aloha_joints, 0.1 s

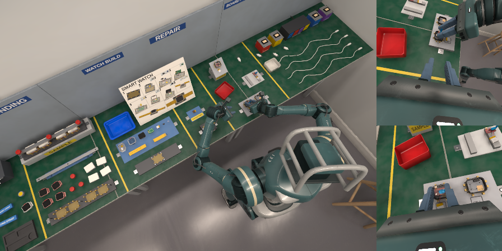R joints 59 39 -74 117 -153 76 66, 518 -100 895, 69 13 -71, 18 -98 -1, 28. L joints 41 23 -27 102 -106 88 -34, 486 50 954, 12 -72 -68, -99 -17 0, 28. Torso joints 364. Base. Camera 72 469 2159, 33 -10 -94, -35 -94 -2
[0.713, 0.404, -0.476, 1.788, -1.857, 1.536, -0.585, 0.25, 1.032, 0.677, -1.286, 2.043, -2.669, 1.332, 1.144, 0.25, 0.364, 0.000, 0.000, 0.000]

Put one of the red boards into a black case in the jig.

[0.713, 0.404, -0.476, 1.787, -1.857, 1.536, -0.585, 0.25, 1.023, 0.675, -1.290, 2.033, -2.681, 1.319, 1.145, 0.24, 0.364, 0.000, 0.000, 0.000]
